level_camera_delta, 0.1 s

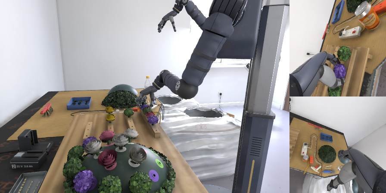R 160 -132 1440, 0 100 0, -93 0 37, 96, tips 15 -12 123, 21 106 124, 4 106 125, -13 107 122, -28 104 102. L 4 338 1090, -14 93 -33, 92 0 -40, 46, tips 15 -14 125, 24 -75 125, 6 -74 126, -10 -40 66, -22 -39 60. Base. Camera 471, 0 24 97, 100 -1 0

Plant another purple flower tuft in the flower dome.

L500500500500500500482t501486498i499506499m500504498r500500497l501499498
